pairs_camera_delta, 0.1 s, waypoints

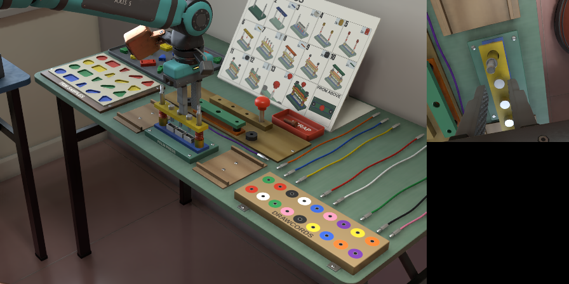R -55 -82 1479, 0 85 52, -74 35 -57, 26. Base. Camera 811, 1 -85 -52

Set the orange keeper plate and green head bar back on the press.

position x=+25 y=-34 z=+26 | base forward=+0 left=+0 turn_left=+0.0
